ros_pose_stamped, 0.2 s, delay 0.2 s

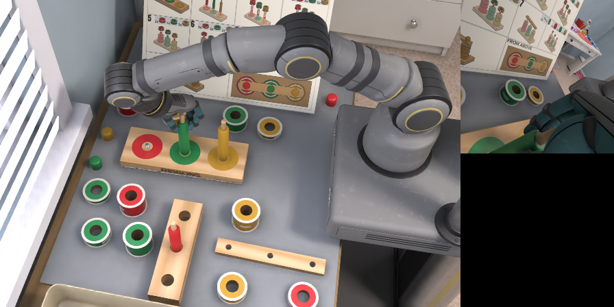R 493 25 895, 0 0 -100, -83 -56 0, 15, tips 11 25 104, 20 52 106, 5 52 105. Base. Camera 296 720 1848, 8 -56 -83, -99 -16 2
pose: {position: {x: 0.4932, y: 0.0248, z: 0.8950}, orientation: {x: -0.884, y: 0.467, z: -0.001, w: 0.001}}
gripper: {position: 0.0146}
thumb: {thumb_x: 0.0112, thumb_y: 0.0251, thumb_z: 0.1042}
index: {index_x: 0.0200, index_y: 0.0523, index_z: 0.1055}
middle: {middle_x: 0.0047, middle_y: 0.0525, middle_z: 0.1050}
base: {forward: 0.0000, left: 0.0000, turn_left: 0.000}

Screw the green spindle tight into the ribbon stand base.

pose: {position: {x: 0.4934, y: 0.0241, z: 0.8947}, orientation: {x: -0.880, y: 0.475, z: -0.002, w: -0.001}}
gripper: {position: 0.0134}
thumb: {thumb_x: 0.0108, thumb_y: 0.0246, thumb_z: 0.1042}
index: {index_x: 0.0197, index_y: 0.0528, index_z: 0.1056}
base: {forward: 0.0001, left: 0.0000, turn_left: 0.000}
